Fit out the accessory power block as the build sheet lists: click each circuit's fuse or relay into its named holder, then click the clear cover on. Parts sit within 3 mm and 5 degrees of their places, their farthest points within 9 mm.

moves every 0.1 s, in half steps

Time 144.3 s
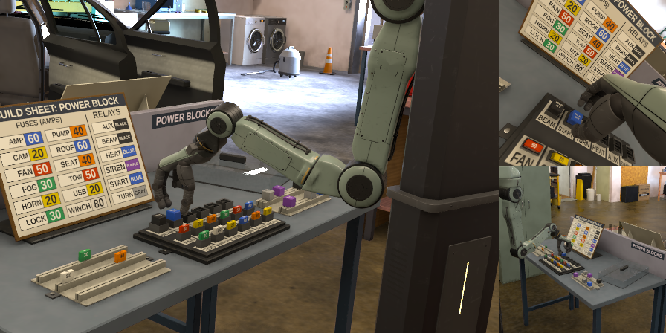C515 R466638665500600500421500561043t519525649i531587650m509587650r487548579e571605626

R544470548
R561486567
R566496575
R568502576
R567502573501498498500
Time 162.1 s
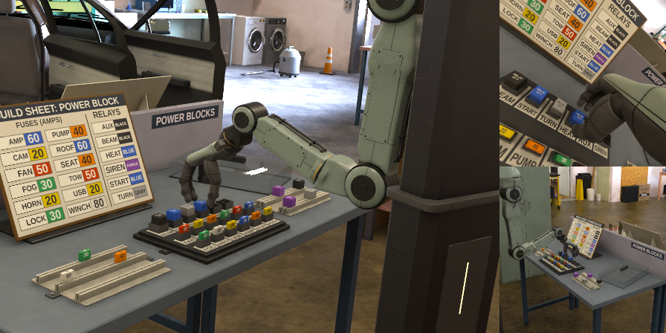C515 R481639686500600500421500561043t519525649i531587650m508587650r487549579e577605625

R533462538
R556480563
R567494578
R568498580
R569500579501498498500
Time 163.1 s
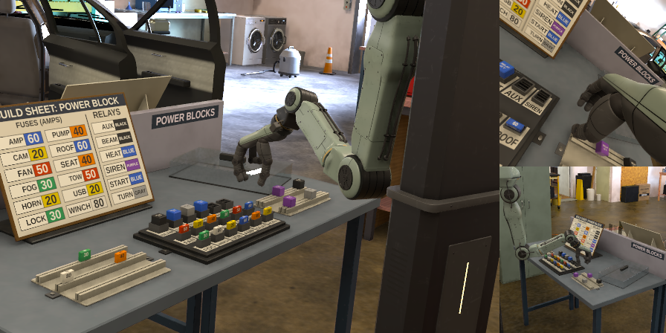C515 R516634727500600500420500560042t519526649i531587650m508587650r487549579e574604636

R567500578
R569500579
R569500579
R569502579500498500500
R567502578
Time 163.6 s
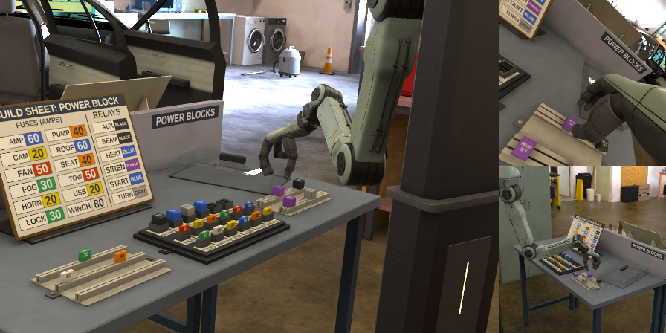C515 R535634749499600499420500559042t519526649i531587650m508587650r487549579e574601652

R567500580
R567502578
R563508572
R544520548
R521530525
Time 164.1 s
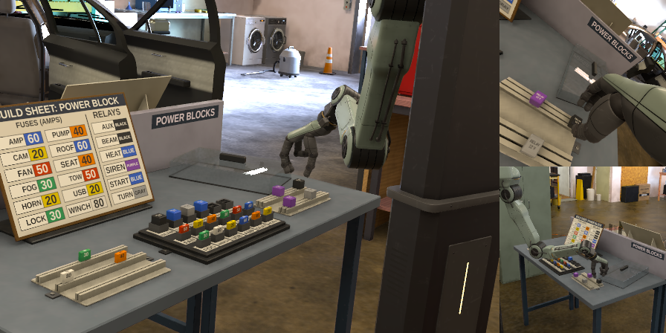C515 R549637766499600499420500559042t519526649i531587650m508587650r487549579e578595668

R506522507
R500506500
hold
hold
R502516501t500502500i500497500m500498500
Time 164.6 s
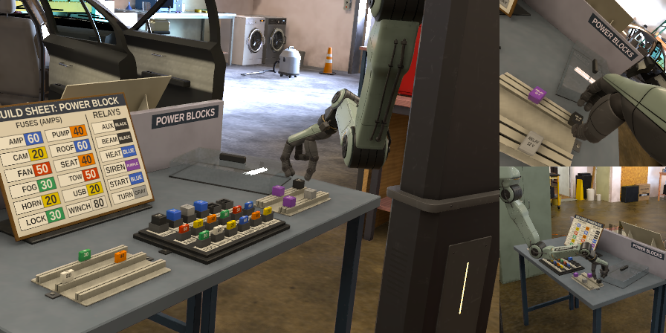C515 R550639767500600500420500560042t519526649i531587650m508587650r487549579e579595668

R504530501500498500500t500505500i500494500m500494500
R503528499i500494500
R500516500t500504500i500494500m500494500
Rt500504500i500494500m500494500
Rt500504500i500494500m501494500
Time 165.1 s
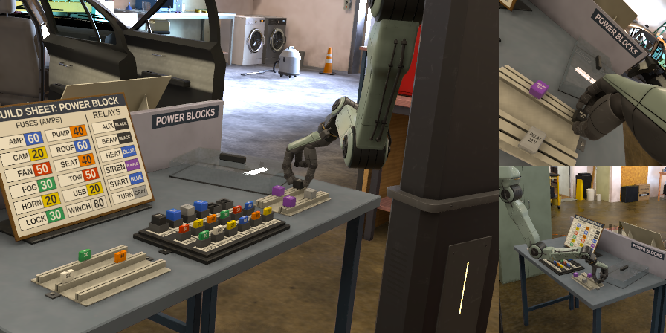C515 R551645767500600500419500559027t519532649i531577650m508578650r487549579e579595668

R500500500t500504500i500493500m501494500
Rt500501500i499498499m500499499
Rt501512497i498493498m499494497r500500499
R503496499t502524492i498488495m499489494r500500496
R503472499t504533488i498483494m499485493
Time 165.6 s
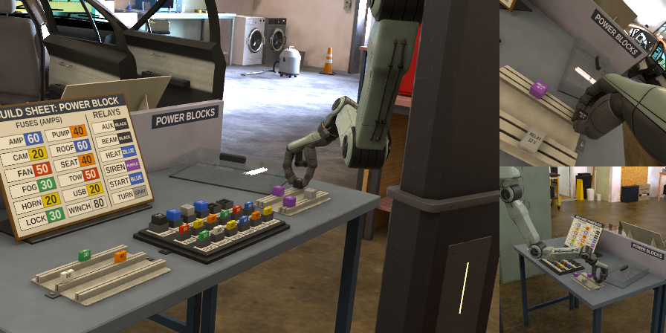C515 R551644767500600500419500559021t520535648i531575650m508575649r487549577e579595668

R497444497t503531489r500500496
R480432478t503530489r500500497
R461438456r500500497
R443464434r500501497
R429490421
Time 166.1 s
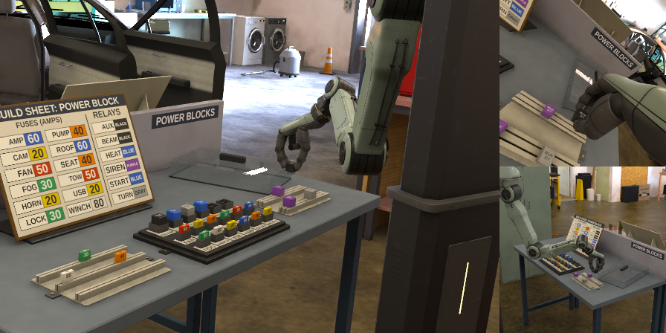C515 R543630759500600500419499559021t519535648i531575650m508575649r487549572e576597662

R426502417r500501497
R426500417
R428500418r500501497
R428502418
R426502417
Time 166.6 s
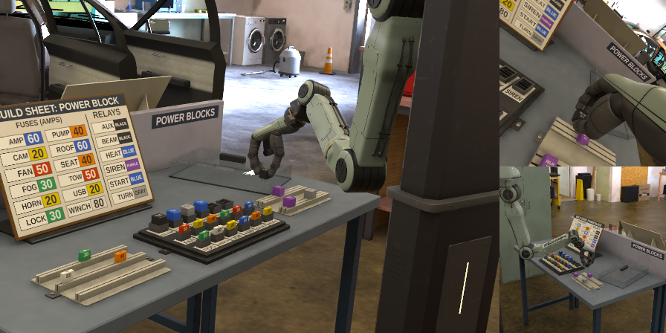C515 R521630733500600500419500559021t519535648i531575650m508575649r487551568e573603644

R426500417
R428500418
R428500418500500500500
R428500418
R428500418
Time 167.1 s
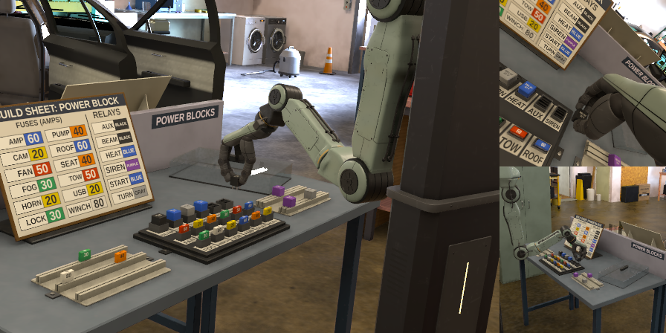C515 R503630713501600501419500559021t519535648i531575650m508575649r487551568e574604631

R427502420
R432506424
R453522449
R475534474
R492524493
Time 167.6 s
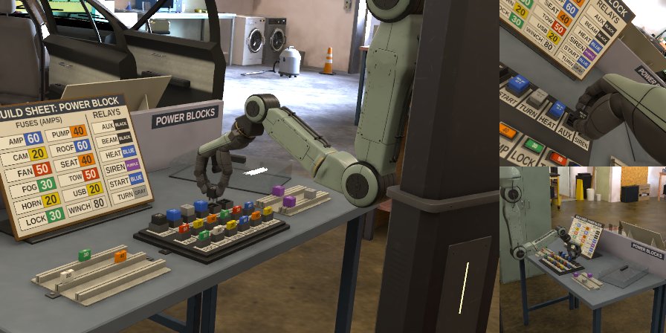C515 R488636696501600500419500559021t519535648i531575650m508575649r487551568e575605627

R500508500
hold
hold
R500506500499502502500
R500514500
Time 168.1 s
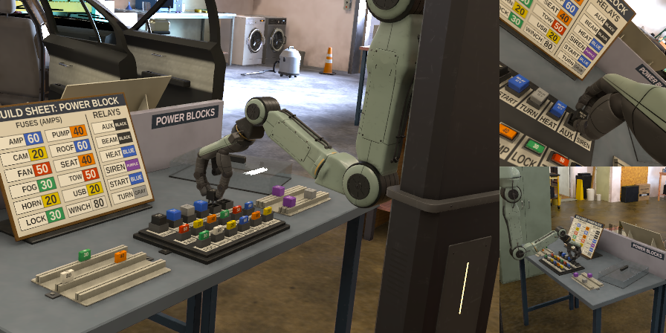C515 R488637696500600500420500560021t519535648i531575650m508575649r487551568e576605627

R500520500500502500500
R500526500
R500534500
R500540500
R500544500
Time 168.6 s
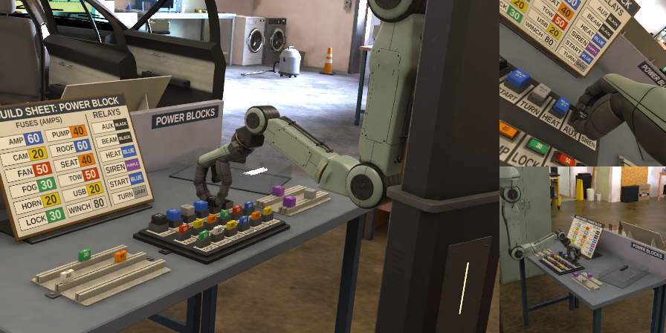C515 R488642696499600501420499560021t519535648i531574650m508575649r487551568e577605626

R499540502
R500516500
R500496500
R500494500
hold
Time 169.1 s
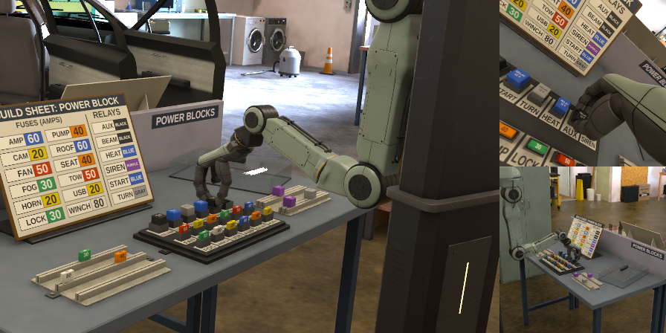C515 R488642696500600500420500560021t519534648i531574650m508575649r487551568e577605626

hold
Rt502516496i499492498m500493498
Rt500499500i500499500m500499500
Ri500500499m500500499
Rt500499499i500500499m500500499
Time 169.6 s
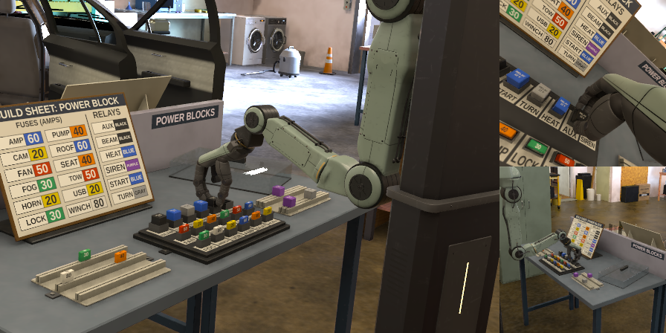C515 R488641696500600500420500560025t519532648i532576650m508576649r487551568e577605626

Ri500501499m500501499
Rt500499500i500501500
Rt500496500i500505500m500505500r500500501
Rt500492501i499510501m500509501r500498505
Rt501494501r500499506
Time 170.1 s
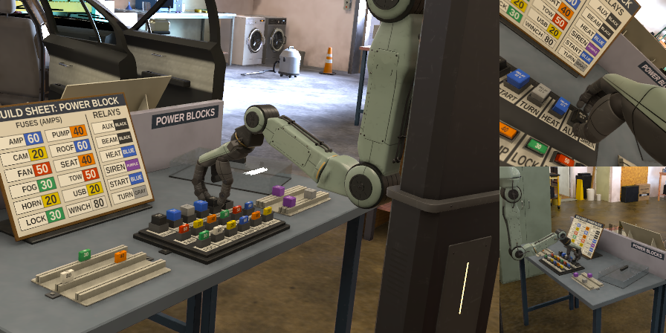C515 R488641696500600500420500560038t519526648i531584650m508584650r487550571e577605626

Rm500505500r500499507
Ri500502500m500502500r500499506
Rt500501500r500499505
R502486501
R506464502
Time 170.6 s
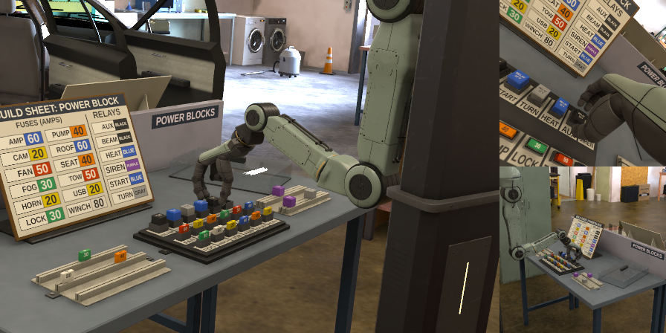C515 R488640696500600500420500560043t520525649i531587650m508587650r487548579e577605626

R527458512r500500501
R560470528
R582486538500502500500
R591496542
R592502544
